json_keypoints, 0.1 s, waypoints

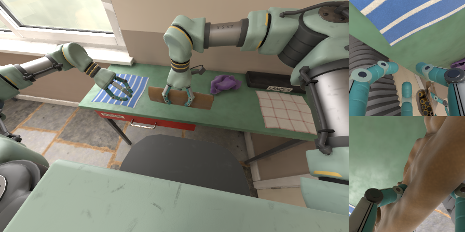R 443 56 864, 0 0 -100, -100 -2 0, 46, tips 0 -5 145, 37 25 147, -36 25 147. L 456 309 826, 1 -64 -77, 100 1 0, 33, tips 0 25 146, 21 -12 147, -21 -12 147. Base. Head 10 56. Camera 96 15 1243, 55 9 -83, 17 -99 0
{"right": {"points": [442.5, 55.7, 983.6, 475.6, 56.2, 863.6, 409.4, 55.0, 863.6], "thumb": [0.0, -5.3, 144.9], "index": [36.5, 25.0, 147.0], "middle": [-36.0, 24.9, 146.8]}, "left": {"points": [454.6, 385.7, 917.5, 482.1, 309.0, 825.6, 429.2, 308.3, 825.6], "thumb": [0.0, 24.7, 146.5], "index": [21.2, -12.0, 146.7], "middle": [-20.9, -12.2, 146.6]}, "base": [0.0, 0.0, 0.000], "head": [0.173, 0.976]}

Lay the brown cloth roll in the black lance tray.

{"right": {"points": [443.8, 55.9, 979.7, 466.7, 55.7, 859.0, 414.5, 54.8, 860.4], "thumb": [0.0, 1.2, 141.4], "index": [36.2, 20.6, 146.6], "middle": [-35.7, 20.4, 147.2]}, "left": {"points": [453.6, 386.6, 917.2, 481.3, 309.8, 825.3, 428.0, 309.1, 825.2], "thumb": [0.0, 25.5, 146.7], "index": [21.7, -12.4, 146.8], "middle": [-21.6, -12.7, 146.7]}, "head": [0.167, 0.975]}
